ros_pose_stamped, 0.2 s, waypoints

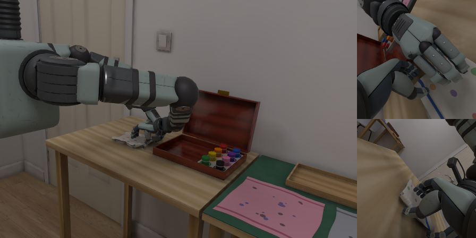R 500 -40 28, -2 43 -90, -6 90 43, 47, tips 13 9 104, 18 69 105, 3 69 105, -10 69 102. L 576 -44 27, -3 17 -99, -15 97 17, 41, tips 12 -12 104, 17 -66 105, 3 -66 105, -11 -66 102. Base. Camera -276 -797 470, 77 56 -30, 61 -79 8
right_pose: {position: {x: 0.5000, y: -0.0397, z: 0.0281}, orientation: {x: 0.029, y: -0.975, z: -0.220, w: 0.003}}
right_gripper: {position: 0.0474}
right_thumb: {thumb_x: 0.0127, thumb_y: 0.0091, thumb_z: 0.1044}
right_index: {index_x: 0.0179, index_y: 0.0693, index_z: 0.1053}
right_middle: {middle_x: 0.0033, middle_y: 0.0689, middle_z: 0.1053}
right_ring: {ring_x: -0.0104, ring_y: 0.0688, ring_z: 0.1023}
left_pose: {position: {x: 0.5756, y: -0.0444, z: 0.0265}, orientation: {x: 0.074, y: -0.994, z: -0.086, w: 0.007}}
left_gripper: {position: 0.0414}
left_thumb: {thumb_x: 0.0122, thumb_y: -0.0122, thumb_z: 0.1040}
left_index: {index_x: 0.0173, index_y: -0.0660, index_z: 0.1049}
left_middle: {middle_x: 0.0033, middle_y: -0.0662, middle_z: 0.1052}
left_ring: {ring_x: -0.0106, ring_y: -0.0656, ring_z: 0.1023}
base: {forward: 0.0000, left: 0.0000, turn_left: 0.000}

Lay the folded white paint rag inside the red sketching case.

right_pose: {position: {x: 0.5005, y: -0.0428, z: 0.0322}, orientation: {x: 0.029, y: -0.976, z: -0.214, w: 0.004}}
right_gripper: {position: 0.0463}
right_thumb: {thumb_x: 0.0128, thumb_y: 0.0096, thumb_z: 0.1045}
right_index: {index_x: 0.0179, index_y: 0.0683, index_z: 0.1053}
right_middle: {middle_x: 0.0034, middle_y: 0.0690, middle_z: 0.1054}
right_ring: {ring_x: -0.0100, ring_y: 0.0693, ring_z: 0.1026}
left_pose: {position: {x: 0.5760, y: -0.0471, z: 0.0316}, orientation: {x: 0.074, y: -0.994, z: -0.085, w: 0.007}}
left_gripper: {position: 0.0402}
left_thumb: {thumb_x: 0.0122, thumb_y: -0.0132, thumb_z: 0.1040}
left_index: {index_x: 0.0171, index_y: -0.0662, index_z: 0.1047}
left_middle: {middle_x: 0.0032, middle_y: -0.0658, middle_z: 0.1054}
left_ring: {ring_x: -0.0104, ring_y: -0.0654, ring_z: 0.1025}
